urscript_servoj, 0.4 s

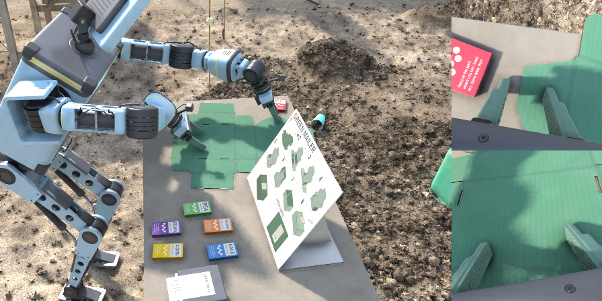R joints 129 12 -114 114 37 -71 104, 525 29 818, 69 20 -69, 28 -96 0, 96. L joints 113 17 -74 38 64 -65 29, 794 239 817, 46 -1 -89, 11 -99 7, 44. Torso joints 324. Base. Camera 817 -1610 1948, -10 81 -58, 99 13 1
servoj([2.2594, 0.2117, -1.9866, 1.9960, 0.6495, -1.2364, 1.8164]) # right
rq_move(32) # right
servoj([1.9644, 0.2918, -1.2898, 0.6678, 1.1247, -1.1331, 0.5105]) # left
rq_move(153) # left
set_torso([0.324])
set_base([0.000, 0.000, 0.0000])

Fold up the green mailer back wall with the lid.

servoj([2.2206, 0.2054, -2.0035, 1.9696, 0.6166, -1.2245, 1.8202]) # right
servoj([1.9541, 0.2482, -1.2882, 0.6121, 1.1185, -1.1097, 0.5009]) # left
rq_move(152) # left
set_base([0.000, 0.000, 0.0009])
